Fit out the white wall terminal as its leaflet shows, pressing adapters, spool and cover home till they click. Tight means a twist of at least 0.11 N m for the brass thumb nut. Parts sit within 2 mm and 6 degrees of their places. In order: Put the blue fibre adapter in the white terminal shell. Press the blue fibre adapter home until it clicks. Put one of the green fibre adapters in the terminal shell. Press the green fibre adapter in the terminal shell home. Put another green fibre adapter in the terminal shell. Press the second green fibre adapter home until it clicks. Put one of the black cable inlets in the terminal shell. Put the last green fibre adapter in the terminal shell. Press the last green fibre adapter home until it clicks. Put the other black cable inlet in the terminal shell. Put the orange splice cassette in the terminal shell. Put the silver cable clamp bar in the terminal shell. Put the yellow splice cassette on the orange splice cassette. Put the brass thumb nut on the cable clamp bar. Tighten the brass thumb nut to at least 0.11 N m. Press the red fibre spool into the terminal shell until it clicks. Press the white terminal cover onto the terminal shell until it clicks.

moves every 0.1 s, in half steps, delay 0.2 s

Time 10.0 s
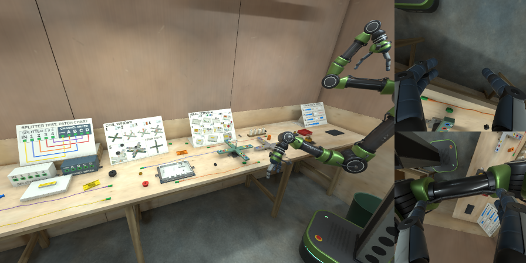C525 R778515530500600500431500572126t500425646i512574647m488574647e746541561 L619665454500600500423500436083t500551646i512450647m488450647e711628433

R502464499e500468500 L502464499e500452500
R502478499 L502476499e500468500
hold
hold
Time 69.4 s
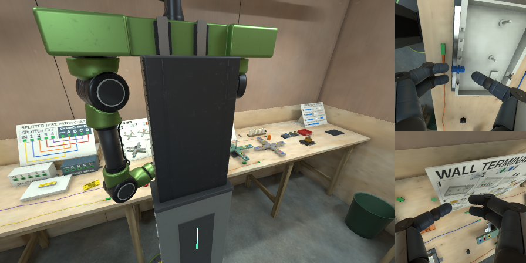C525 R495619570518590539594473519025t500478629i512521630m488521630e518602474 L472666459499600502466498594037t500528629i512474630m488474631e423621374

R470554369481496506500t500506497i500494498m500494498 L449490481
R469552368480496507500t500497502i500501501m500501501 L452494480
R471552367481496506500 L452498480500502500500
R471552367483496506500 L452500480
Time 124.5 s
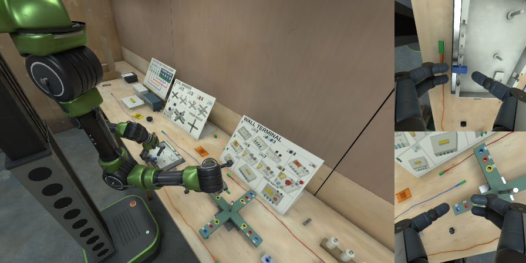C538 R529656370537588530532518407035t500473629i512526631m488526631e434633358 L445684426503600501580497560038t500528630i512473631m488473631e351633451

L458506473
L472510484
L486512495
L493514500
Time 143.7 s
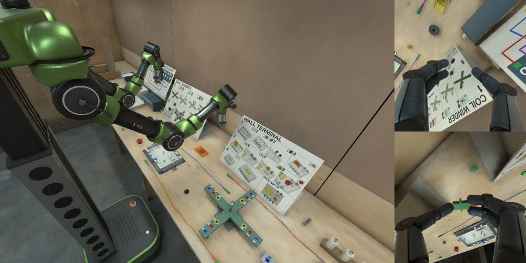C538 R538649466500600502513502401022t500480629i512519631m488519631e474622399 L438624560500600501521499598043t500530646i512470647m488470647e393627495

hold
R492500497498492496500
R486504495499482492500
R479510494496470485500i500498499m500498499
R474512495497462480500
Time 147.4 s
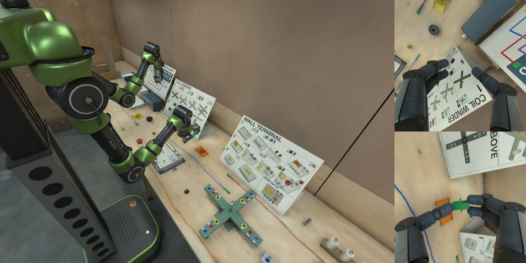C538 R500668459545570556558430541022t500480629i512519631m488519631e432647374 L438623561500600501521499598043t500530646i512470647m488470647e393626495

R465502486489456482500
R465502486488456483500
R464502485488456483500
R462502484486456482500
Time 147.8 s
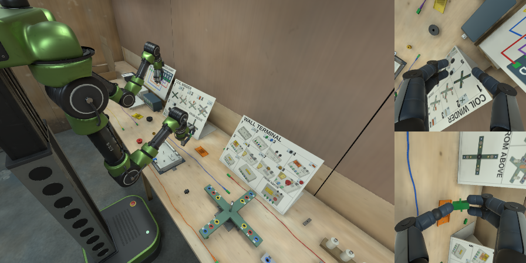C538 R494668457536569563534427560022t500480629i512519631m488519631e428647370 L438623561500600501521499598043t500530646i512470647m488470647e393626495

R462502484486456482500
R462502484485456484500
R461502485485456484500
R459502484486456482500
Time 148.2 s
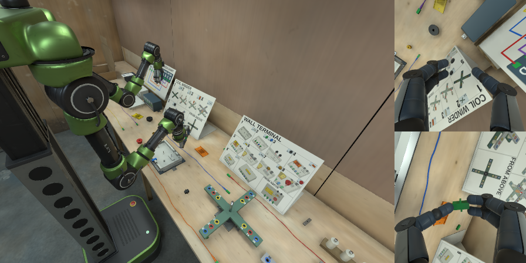C538 R489669455528570566513430570022t500480629i512519631m488519631e425648367 L438623561500600501521499598043t500530646i512470647m488470647e393626495

R458504483486456482500
R458504483486454482500
R458504483486456482500
R459504484488456483500
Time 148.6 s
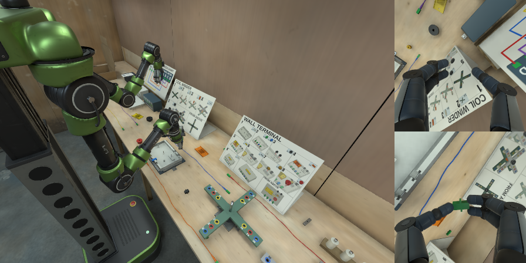C538 R481670452517574565484437576022t500480629i512519631m488519631e422648363 L438623561500600501521499598043t500530646i512470647m488470647e393626495

R458504483488456483500
R458506483486456482500
R458504483486456482500
R459504484486456482500
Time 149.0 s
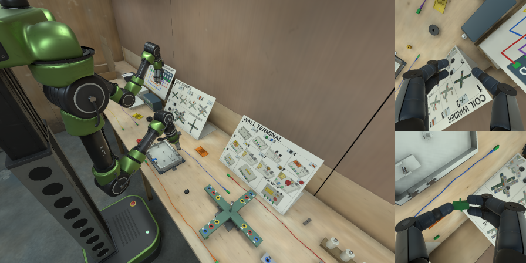C538 R475671450509577563462444574022t500480629i512519631m488519631e420648360 L438623561500600501521499598043t500530646i512470647m488470647e393626495

R459504484488454483500
R459504484485454484500
R461504485485454484500
R460504487485456484500
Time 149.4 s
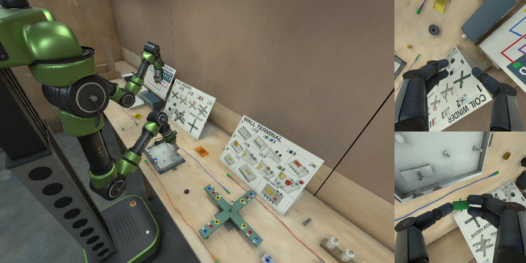C538 R467672447501582558436456563022t500480629i512519631m488519631e417648354 L438623561500600501521499598043t500530646i512470647m488470647e393626495

R461504488486456485500
R461504488486456485500
R464504488486456485500
R464506488486456485500
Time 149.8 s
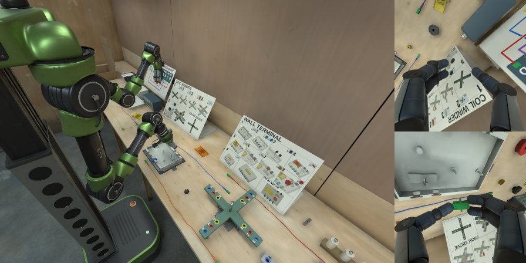C538 R461672445495586551420466550022t500480629i512519631m488519631e416648352 L438623561500600501521499598043t500530646i512470647m488470647e393626495

R463504489485454484500
R464504491485454484500
R464504491484454485500
R464506491485456486500t500501500m500498498
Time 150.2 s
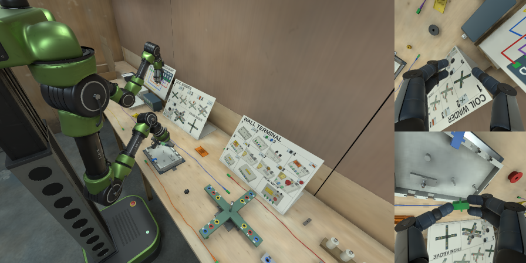C538 R455674443492590542407477530022t500480629i512519631m488519631e416647349 L438623561500600501521499598043t500530646i512470647m488470647e393626495

R464506491485456486500
R466506492485456486500
R465508493485454486500
R465510493485454486500
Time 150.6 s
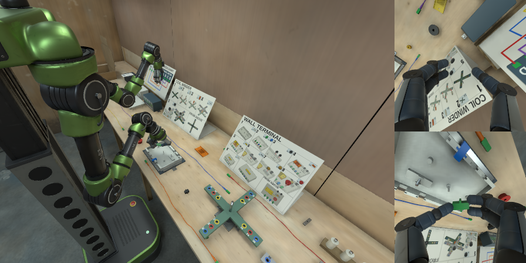C538 R449675442490595530401489504022t500480630i512519630m488519630e417647346 L438623561500600501521499598043t500530646i512470647m488470647e393626495

R465512493484454485500
R468514493484456485500
R468516493484456485500
R468520493485456486500
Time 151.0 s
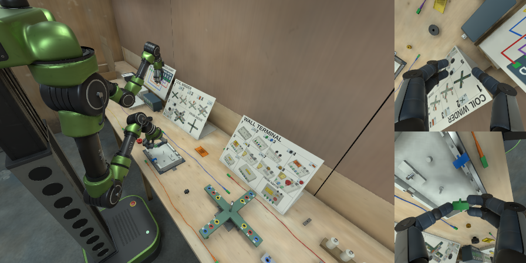C538 R443677441492598518402496478022t500480630i512519630m488518630e418647345 L438623561500600501521499598043t500530646i512470647m488470647e393626495

R466524495484454488500
R469526494484456488500
R474522495487464488500
R481516495490472490500
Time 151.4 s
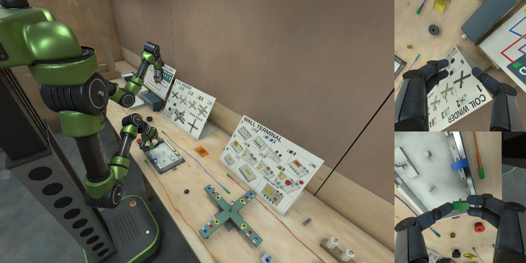C538 R439680440496600509410500457022t500480630i512519630m488518630e420647344 L438623561500600501521499598043t500530646i512470647m488470647e393626495

R488510496
Rt500503498m500499500
hold
R498498499500498500500
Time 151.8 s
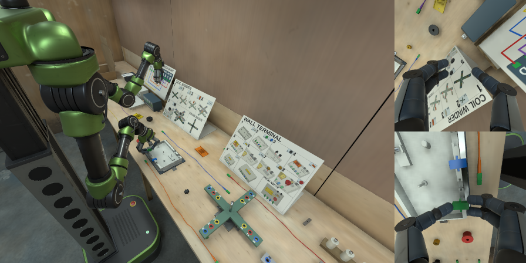C538 R435683439502600502419502442022t500480630i512519630m488518630e421646343 L438623561500600501521499598043t500530646i512470647m488470647e393626495

R498498499
Rt500502499
hold
R497504500t500503499
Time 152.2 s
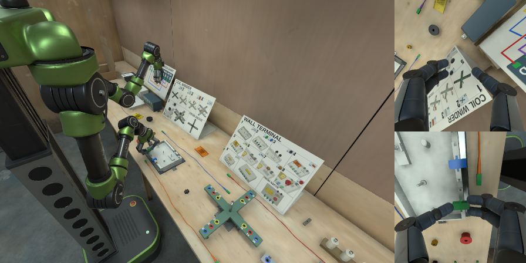C538 R435683439502600502420502441021t500480629i512519630m488519630e421646343 L438623561500600501521499598043t500530646i512470647m488470647e393626495

R498514503i500497499m500498500
R496520505
R498520503
R497514500
R498510499
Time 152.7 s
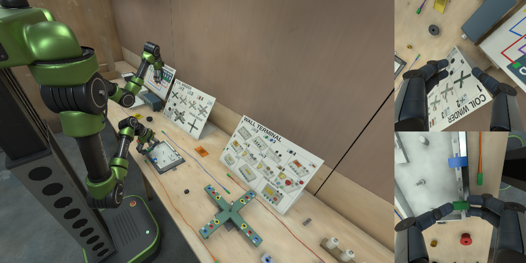C538 R435685440502600502420502441021t500480629i512519630m488519631e421646344 L438623561500600501521499598043t500530646i512470647m488470647e393626495

hold
hold
hold
hold
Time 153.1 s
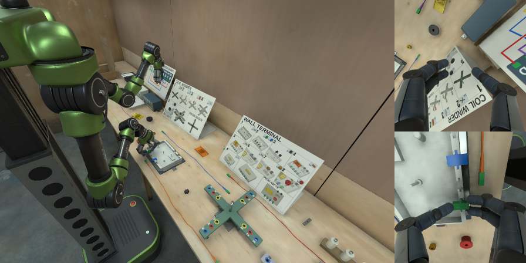C538 R435687440501600502420502441021t500480629i512519630m488519631e421646344 L438623561500600501521499598043t500530646i512470647m488470647e393626495

hold
R500502497
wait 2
R500502497
hold
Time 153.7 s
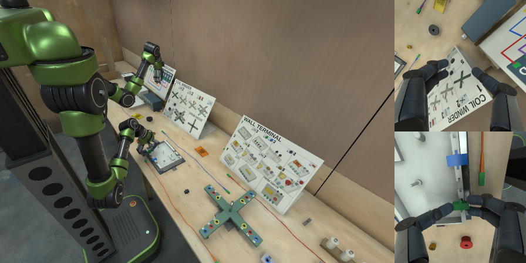C538 R435687440502600502420502441021t500480629i512519630m488519631e421646343 L438623561500600501521499598043t500530646i512470647m488470647e393626495

hold
R498500496
R498498496
hold
R497500498
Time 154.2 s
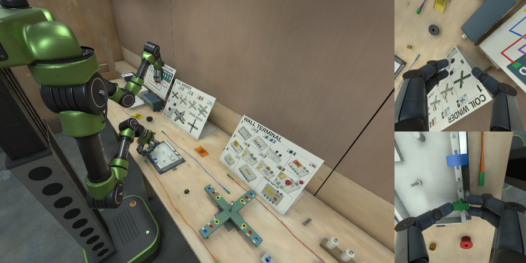C538 R435687440502600502420502441021t500481629i512519630m488519631e421646343 L438623561500600501521499598043t500530646i512470647m488470647e393626495

hold
R498502499
R498504499
R498506499
R500504497502496497500
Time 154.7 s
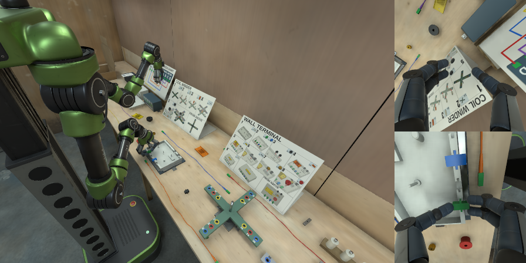C538 R434687440501600502420502441021t500480629i512519630m488519631e421646343 L438623561500600501521499598043t500530646i512470647m488470647e393626495

R500502497502494497500
R500502497500500500500
R498502499496508505500
hold
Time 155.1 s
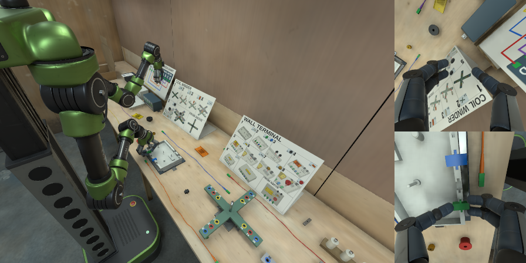C538 R434688440502600502420503439021t500481629i512519630m488519631e421646342 L438623561500600501521499598043t500530646i512470647m488470647e393626495

R498500499500500500500
hold
hold
hold
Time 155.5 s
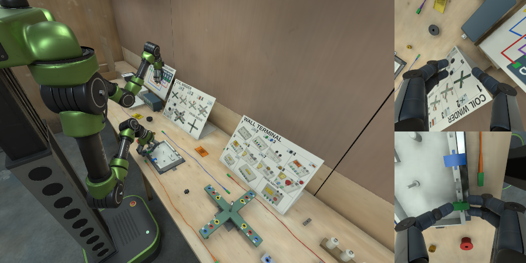C538 R434688440501600501419501442021t500481629i512519630m488519631e421646344 L438623561500600501521499598043t500530646i512470647m488470647e393626495

hold
R500502497t500505498i500496499m500496498
R501504496t500507497i500494498m500495497
R501506496
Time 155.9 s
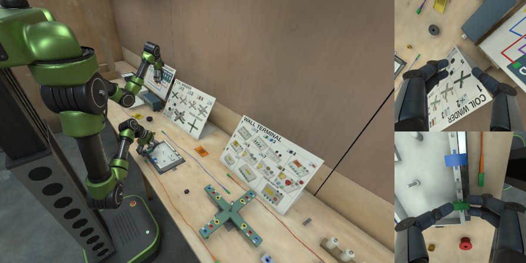C538 R434688440502600502420502440021t500481629i512519630m488518631e421646343 L438623561500600501521499598043t500530646i512470647m488470647e393626495

R501506496m500495498
R499508494
R499512494
R500514493
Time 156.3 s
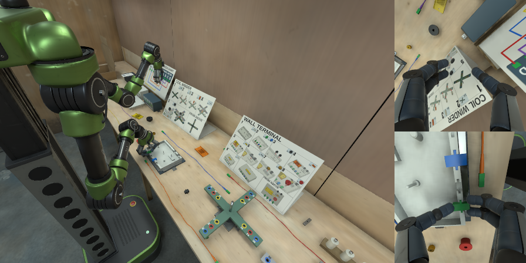C538 R434688440502600502420502440019t500482628i512518630m488518629e421646343 L438623561500600501521499598043t500530646i512470647m488470647e393626495

R500514493
hold
hold
hold
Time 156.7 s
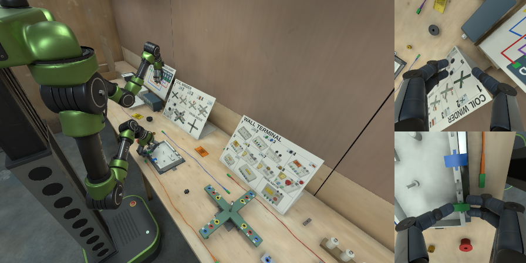C538 R434689439502600502420503440018t500482628i512518630m488517629e421646342 L438623561500600501521499598043t500530646i512470647m488470647e393626495

R499512494
hold
R498512496
hold
R498512496
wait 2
R498504496
R500498497
hold
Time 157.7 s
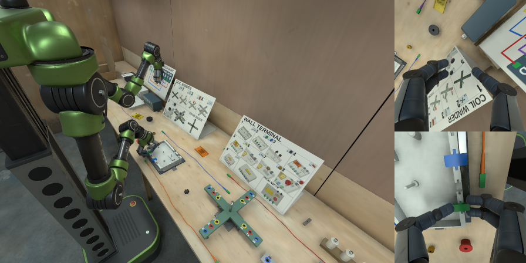C538 R434689440502600502420503440018t500482627i512518630m488517629e421646343 L438623561500600501521499598043t500530646i512470647m488470647e393626495

hold
R500500497
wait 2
Rt500505498i500496498m500497499
Rt500499500i500501499m500501500
Rt500493501i500506500m500507501
Rt500491501i500508500m500508501
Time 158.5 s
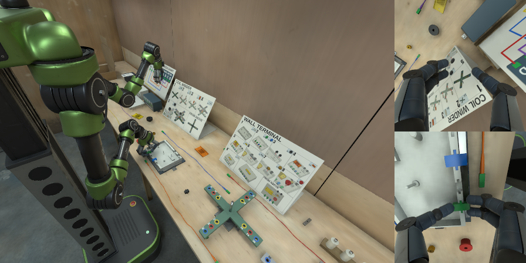C538 R434689440502600502420502440019t500482628i512518630m488518629e421646343 L438623561500600501521499598043t500530646i512470647m488470647e393626495

Rt500492501i500507500m500508501
Rt500496501
Ri500501500m500502500
hold
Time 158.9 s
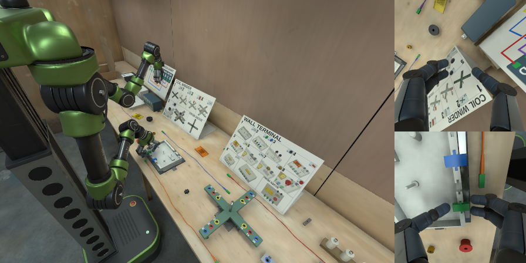C538 R435689439502600502420502440036t500473629i512526630m488526630e421646343 L438623561500600501521499598043t500530646i512470647m488470647e393626495

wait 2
R498496499
R498488499
R498480499
R498474499
R500476497
